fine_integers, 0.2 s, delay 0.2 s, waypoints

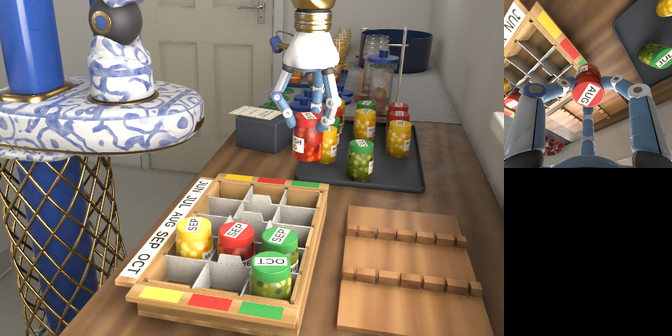R 510 -192 170, 0 0 -100, 93 36 0, 42, tips 0 -29 146, 25 15 146, -25 15 146. Base. Camera 612 -1012 427, -22 89 -39, 97 24 0
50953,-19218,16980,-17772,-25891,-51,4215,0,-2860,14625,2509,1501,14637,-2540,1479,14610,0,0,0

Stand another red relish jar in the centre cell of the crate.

47905,-28497,17004,-17794,-25895,-70,2744,0,-1251,13949,507,209,13735,-531,269,13648,-10,-64,0
